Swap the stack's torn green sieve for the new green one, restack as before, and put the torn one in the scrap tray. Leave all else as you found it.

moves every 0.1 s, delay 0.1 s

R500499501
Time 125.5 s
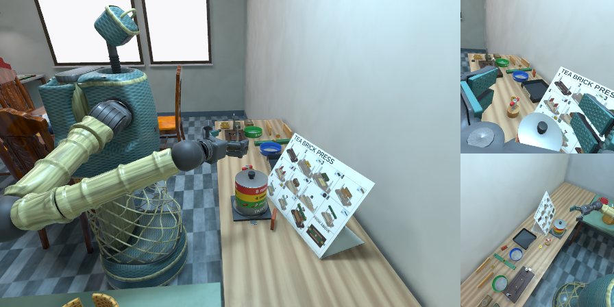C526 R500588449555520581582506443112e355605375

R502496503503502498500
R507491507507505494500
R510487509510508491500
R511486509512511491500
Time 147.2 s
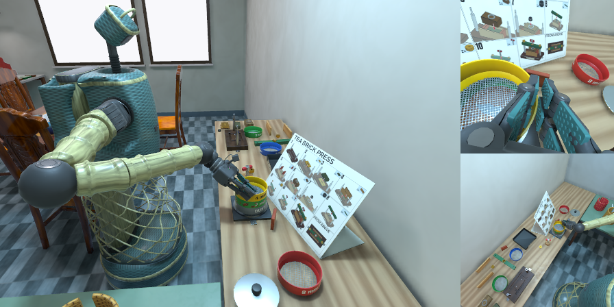C526 R516638442575558469461500408006e392579375

hold
hold
R500501500503500499500
R499502499506500498500
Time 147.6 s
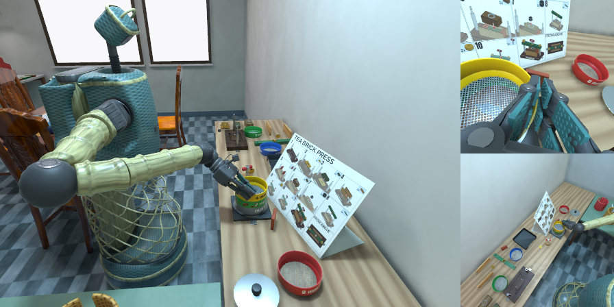C526 R516638442575558469461500408005e392579375

R499502499507500497500
R499501500506500498500
R500494501
R500487501499500501500
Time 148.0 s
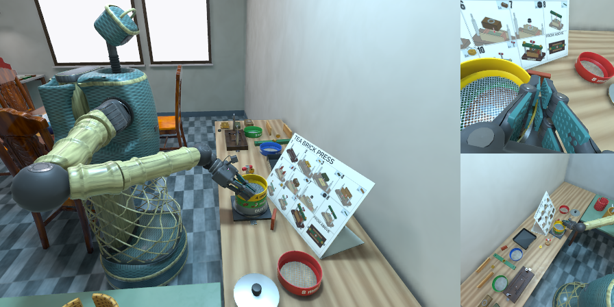C526 R516638441577558473462508408005e388581374

R500480502495500502500
R500479503493500502500
R500486502
hold
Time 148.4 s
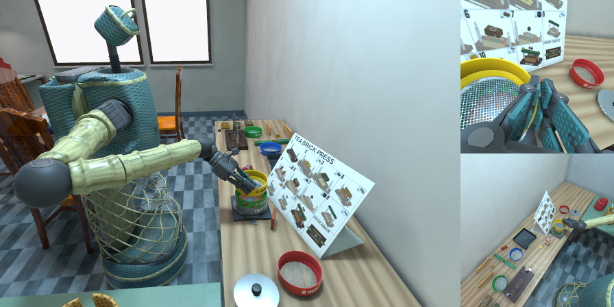C526 R516630442575558469462500408005e389578375

R500499501500500500500
hold
R500499499
R497499486500502500500
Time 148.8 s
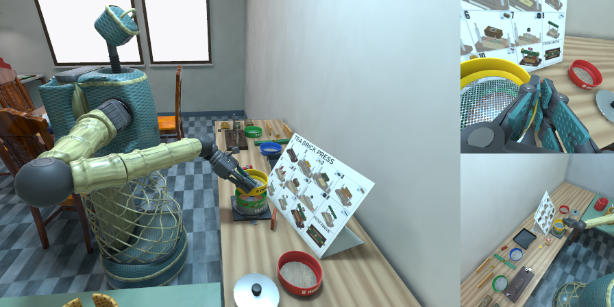C526 R516630442575558469462500408005e390578375

R493500472500505500500
R490500459501507500500
R489500451500509500500
R488501448500510500500
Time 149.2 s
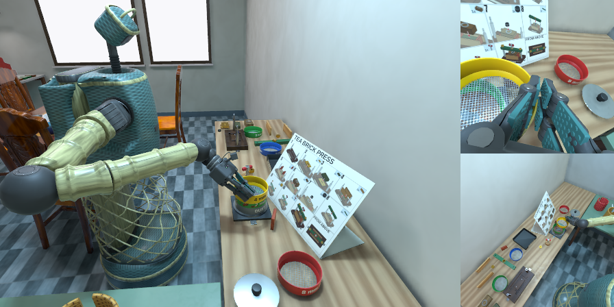C526 R513630427572559463454500411005e381582373

R489505448500509500500
R490515451499508500500
R490526457499508499500
R492536464500507500500
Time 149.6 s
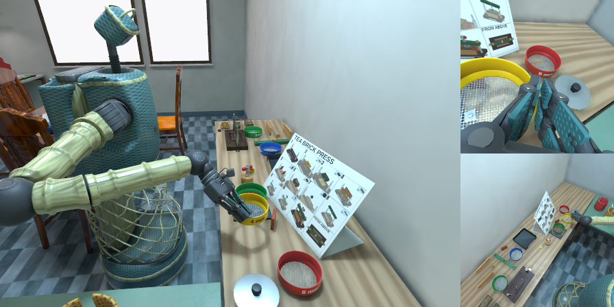C526 R508635405566559453443499418005e367590373

R493542471500505500500
R495539482500503500500
R497532490500502500500
R498520496
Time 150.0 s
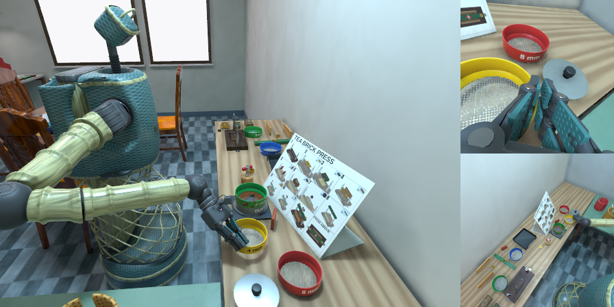C526 R505653393563558448437499422005e363593373

R499511500
hold
R500501503
R500501502
